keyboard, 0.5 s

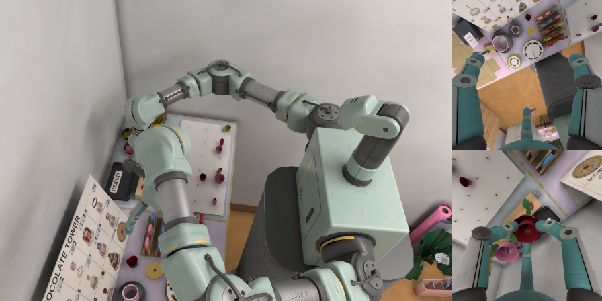R -157 1080 794, 0 100 0, -99 0 -14, 35, tips 0 -25 147, 23 13 147, -21 13 146. L -49 771 418, 0 100 0, 4 0 100, 142, tips 0 82 147, 71 -41 147, -71 -41 147. Base. Camera 1291, 9 78 62, 99 -11 0

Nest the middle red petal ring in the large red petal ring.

R> f1 x15
